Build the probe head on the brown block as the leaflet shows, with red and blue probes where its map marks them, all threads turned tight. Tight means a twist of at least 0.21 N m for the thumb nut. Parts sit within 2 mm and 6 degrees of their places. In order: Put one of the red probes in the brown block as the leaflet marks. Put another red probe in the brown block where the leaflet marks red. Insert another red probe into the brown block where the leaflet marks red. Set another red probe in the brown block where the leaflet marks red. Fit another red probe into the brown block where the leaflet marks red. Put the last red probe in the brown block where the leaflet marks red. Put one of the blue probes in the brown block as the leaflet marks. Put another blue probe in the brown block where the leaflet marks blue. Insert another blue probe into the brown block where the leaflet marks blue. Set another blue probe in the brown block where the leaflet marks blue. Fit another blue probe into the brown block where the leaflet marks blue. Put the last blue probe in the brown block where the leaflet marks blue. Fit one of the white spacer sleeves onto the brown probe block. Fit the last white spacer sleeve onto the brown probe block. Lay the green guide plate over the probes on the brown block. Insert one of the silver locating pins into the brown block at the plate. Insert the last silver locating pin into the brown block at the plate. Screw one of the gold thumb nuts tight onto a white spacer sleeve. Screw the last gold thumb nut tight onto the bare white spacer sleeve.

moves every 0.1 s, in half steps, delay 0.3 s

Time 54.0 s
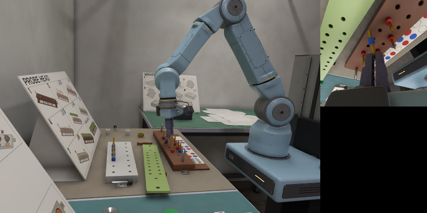C510 R513559437514599493554498584004e558448457

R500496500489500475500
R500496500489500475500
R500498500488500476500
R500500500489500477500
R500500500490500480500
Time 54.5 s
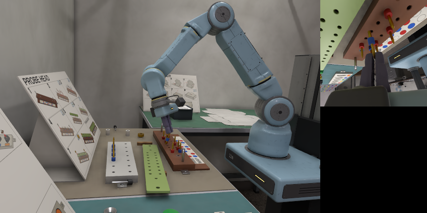C510 R513557437537591482553495585004e550453463

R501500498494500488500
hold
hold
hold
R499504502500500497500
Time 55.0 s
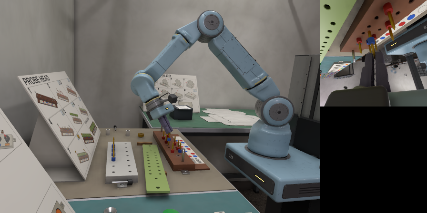C510 R513557437553581474552493585004e543460467

R500506500500500493500
R500508500
R502508501
R502510501
R500512500
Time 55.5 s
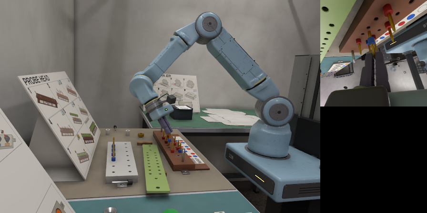C510 R513558437556579474552491585004e542461467

R500512500
R500514500
R500514500e491510509
R500514500
hold
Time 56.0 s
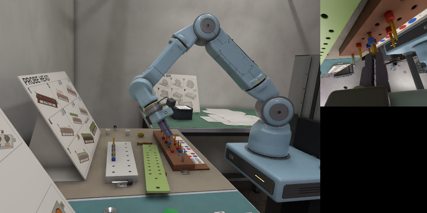C510 R514561437556579474552491585004e541463467

hold
hold
R500500500500500500510
R500500500500500500507
hold
hold
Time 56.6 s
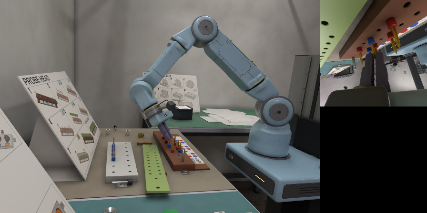C510 R514563437556579474552491585004e539464468

R498498499
R498486499
R496476495
R483472485503500507500
R465474470507500515500
